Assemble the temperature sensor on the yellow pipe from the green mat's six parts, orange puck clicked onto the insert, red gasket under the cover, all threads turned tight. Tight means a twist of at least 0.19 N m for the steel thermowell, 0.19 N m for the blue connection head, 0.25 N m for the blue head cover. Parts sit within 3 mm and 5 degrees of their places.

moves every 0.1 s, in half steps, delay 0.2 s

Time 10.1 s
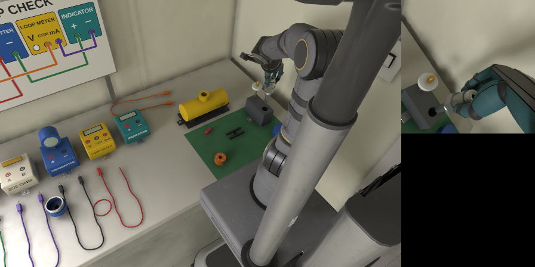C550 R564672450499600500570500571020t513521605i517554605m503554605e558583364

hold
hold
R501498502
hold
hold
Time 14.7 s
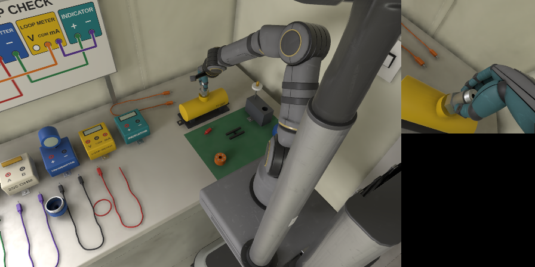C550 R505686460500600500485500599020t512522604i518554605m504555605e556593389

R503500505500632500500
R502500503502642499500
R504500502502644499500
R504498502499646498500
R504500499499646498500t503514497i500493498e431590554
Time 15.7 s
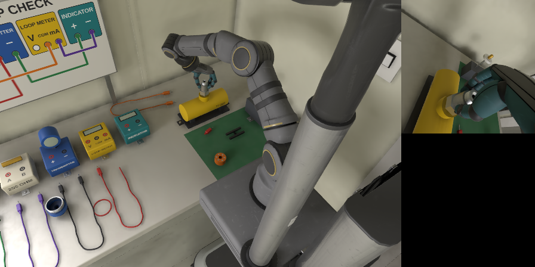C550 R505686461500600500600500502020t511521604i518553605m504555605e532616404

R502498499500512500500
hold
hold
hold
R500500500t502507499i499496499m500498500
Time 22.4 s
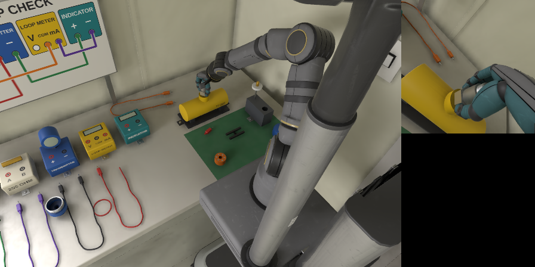C550 R505692460500600498472502596028t512521604i518561605m504563604e555595390

R503494508503652498500e427540535
R503496505503654498500e429556546
R504496502500654497500
R504496502499654498500t502514497i499494499m500499500
R506496501499654498500
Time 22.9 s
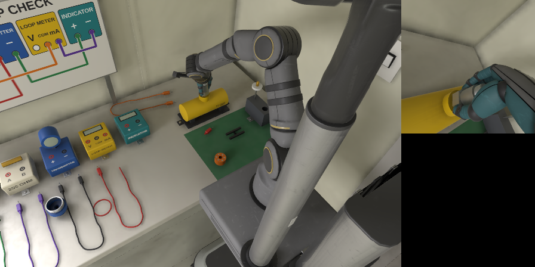C550 R505691461499600500558501582029t512518605i518559605m504561604e540602396

R504498499499638498500t501507499i500497499
R504498499499616498500t501500500i501500500m500500499e459592539
R503498498497566500500t501499500i501501500m500501500
R502498499497510500500t501498500i500502500m500502500
R502500499497448500500t501498500i500503500m500503500
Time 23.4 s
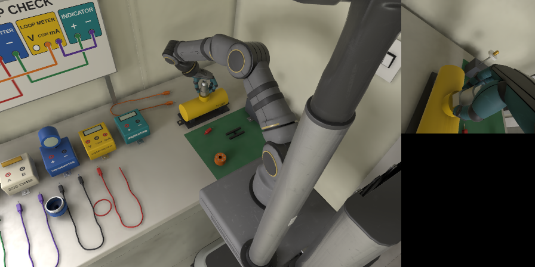C550 R505691461500600501600500498032t511516605i518559605m504562604e530619404

R500498500500400500500t501497500i500504500m500504500
R499498498500370500500t501494500i500507500m500506501e552406456
R498498497500354500500t500496500m500503501
R497500495500348500500
R498500494500346500500t500499500e573424448
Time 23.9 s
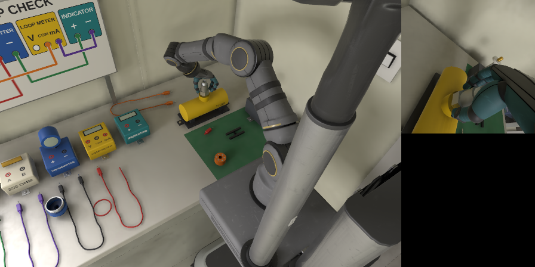C550 R505691461500600500584500554043t512511605i518567605m504568605e536607399

R498500494500346500500
R500500493500348500500
R500500493500356500500
R503500493500368500500e585494498
R502500496501380502500
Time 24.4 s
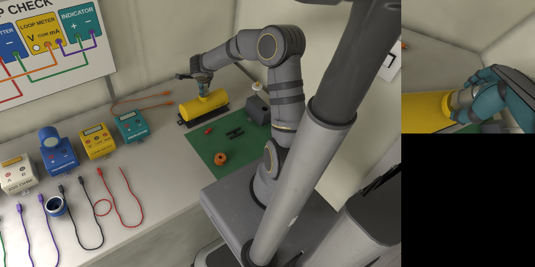C550 R505691461501600500506500600045t512510605i518568605m504568605e550595390

R503502500500386503500
R501496504501388504500
R503490508501386504500
R504484509502376506500
R507484510502364506500
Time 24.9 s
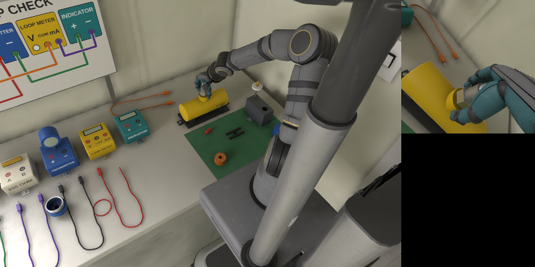C550 R505693459503600499425503567045t512510605i518568605m504568605e576607399

R507490507499354506500
R507496503498348504500e459640559
R504502499497346502500
R503502498497350502500t500503500i500497500m500497500
R502502499496370501500t500505500i500495500m500495500
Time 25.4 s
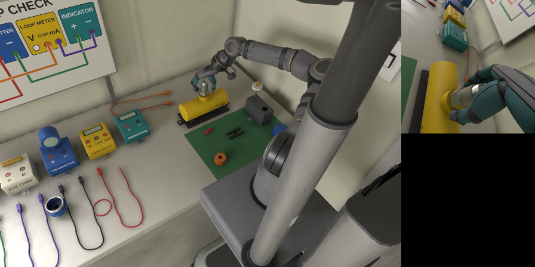C550 R506691460502600502401502487045t512510605i518568605m504568605e582639410

R500500497496398501500
R499498496496436501500t500505500i500495500m500495500
Rt500505500i500495500m499500500
R500500497499488498500t500505500i500495500m500501500
R502500499t500502500i500495500m500501500
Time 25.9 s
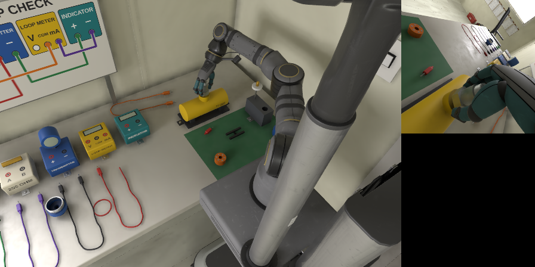C550 R506691460499600500437499422033t513516605i518561605m503563605e562643416

Rt501504499i500499500m500497500
Rt501509498i499496499m500496499
R501500502500514500500t501508498
R500500500500536500500t501509498i500495499e549500492
R500500500500572500500
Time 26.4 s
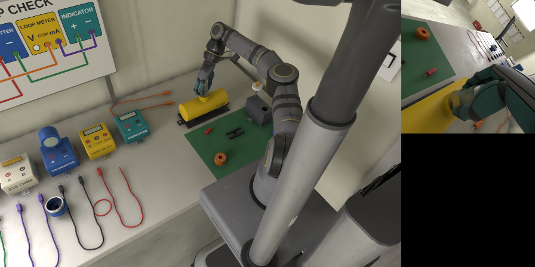C550 R506691460500600500438500422031t512518605i518560605m503563605e561643416

R500498500500608500500t501509498e621486473
R500498500500634500500t502510498i499493498m500496499
R497498500500648503500t502511498i499492498
R497498500501650504500i499491498e592410439
R497498500501650504500
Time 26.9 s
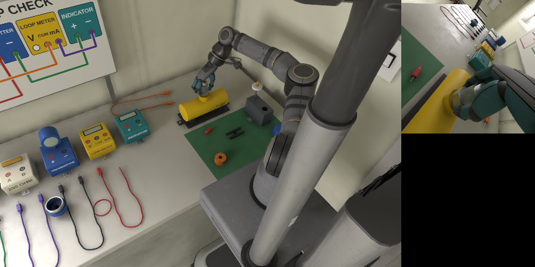C550 R506691460502600501402502479029t513519604i518560605m503562605e582638410

R497500500501642504500
R497502500501632504500e416314437
R497504500500620503500
R500502500500614503500t500512498m501498500
R500500503500612503500
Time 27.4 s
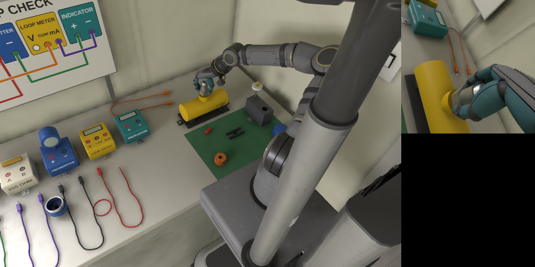C550 R505692460502600500426502567029t513519604i518559605m503561605e577608399

R501494504502614503500
R500494507504624502500
R500494507503638500500e417506500
R500496507504648499500
R502496506502652499500
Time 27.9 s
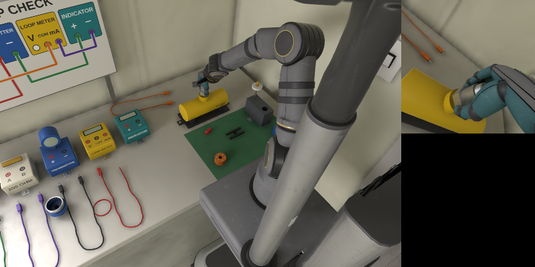C550 R505692460500600499497501600029t512519605i518559605m503562605e550595390

R503496505500654497500
R504498502499654498500t503513497i499495499e428580554
R504498502499656498500
R504498499499650498500t503511498i500497499m500499500
R504498499498632497500t501504500i500499500
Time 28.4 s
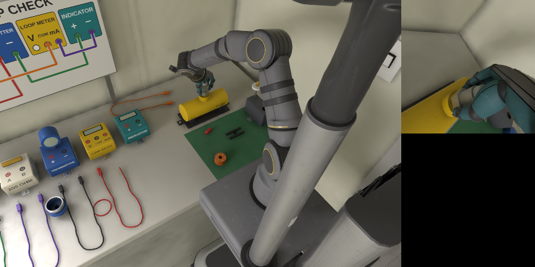C550 R505691461499600500578501562030t511516605i518558605m504561605e537607399

R503498498498600497500t500499500i501500500m500501500
R502500499497544500500t501499500i500501500m500501500
R500500497497486500500t501499500i500502500m500502500e507492500
R499502498497428500500t501498500i500503500m500503500
R499500498500386500500t501495500i500506500m500506500
